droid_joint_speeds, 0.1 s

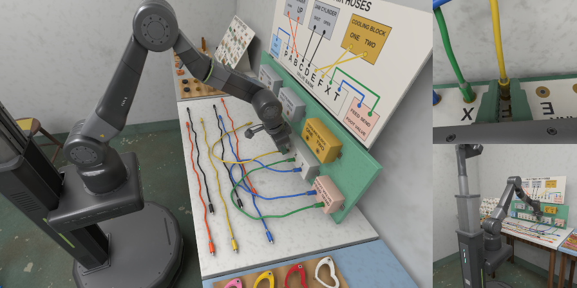R joints 9 46 73 1 35 -2, 704 -160 870, 43 -5 -90, 13 99 0, 12. Torso joints 380. Base. Camera 278 -635 1439, 24 70 -68, 94 -33 0

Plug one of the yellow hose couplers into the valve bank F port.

[0.00, 0.05, -0.09, 0.00, 0.04, 0.00, 1.00, 0.000, -0.003, 0.001, 0.00]
